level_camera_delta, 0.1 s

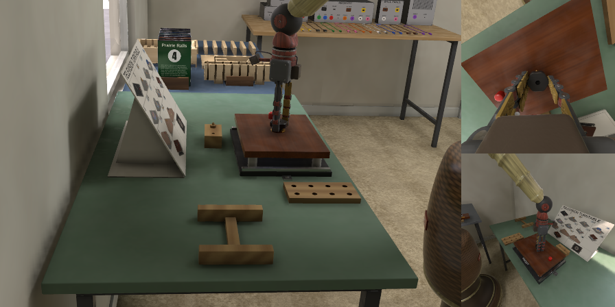R 154 481 1406, 0 100 0, -32 0 -95, 44. Base. Camera 577, 2 38 92, 100 -4 0

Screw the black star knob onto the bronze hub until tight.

R501501500501499499515 B500500500
